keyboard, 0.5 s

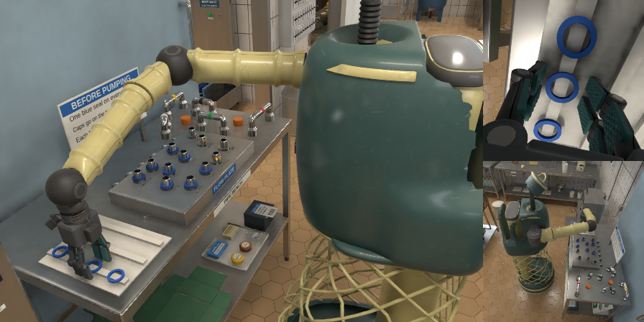R -421 724 747, 0 100 0, 46 0 89, 53. Base. Camera 750, -3 51 86, 100 6 0

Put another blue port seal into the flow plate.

> x18
